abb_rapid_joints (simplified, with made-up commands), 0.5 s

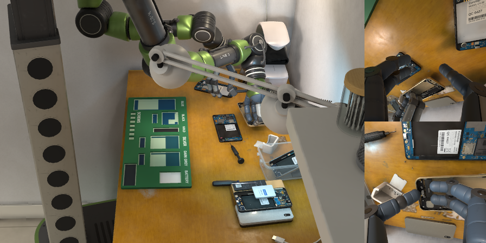R joints -26 15 69 -42 -109 -64, 494 -112 36, -2 -14 -99, 8 99 -14, 13, tips 0 -16 129, 12 15 131, -12 15 131. L joints -24 -8 103 -20 -66 -117, 449 57 62, 1 -28 -96, 87 48 -13, 46, tips 0 32 145, 12 -31 146, -12 -31 146. Torso joints 678. Base. Camera -116 -1398 1054, 23 78 -58, 96 -28 0
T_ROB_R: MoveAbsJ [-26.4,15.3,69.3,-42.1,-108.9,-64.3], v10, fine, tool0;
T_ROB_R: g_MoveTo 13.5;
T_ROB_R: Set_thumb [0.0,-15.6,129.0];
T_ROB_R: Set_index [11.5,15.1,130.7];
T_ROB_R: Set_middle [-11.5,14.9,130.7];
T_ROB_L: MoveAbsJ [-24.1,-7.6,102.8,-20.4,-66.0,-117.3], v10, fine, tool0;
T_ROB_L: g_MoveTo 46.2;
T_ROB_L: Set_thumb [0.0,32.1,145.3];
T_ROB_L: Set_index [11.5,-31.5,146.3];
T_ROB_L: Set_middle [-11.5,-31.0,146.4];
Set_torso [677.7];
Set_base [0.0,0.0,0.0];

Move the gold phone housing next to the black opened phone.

T_ROB_R: MoveAbsJ [-26.4,14.9,66.5,-41.3,-105.1,-61.6], v40, fine, tool0;
T_ROB_R: g_MoveTo 0.0;
T_ROB_R: Set_thumb [0.0,-2.6,121.7];
T_ROB_R: Set_index [11.5,5.7,125.9];
T_ROB_R: Set_middle [-11.5,3.9,124.7];
T_ROB_L: MoveAbsJ [-24.0,-7.6,102.8,-20.3,-66.0,-117.4], v10, fine, tool0;
T_ROB_L: g_MoveTo 46.3;
T_ROB_L: Set_thumb [0.0,33.1,145.3];
T_ROB_L: Set_index [11.5,-31.6,146.2];
T_ROB_L: Set_middle [-11.5,-31.4,146.5];
Set_base [-0.1,0.0,0.0];
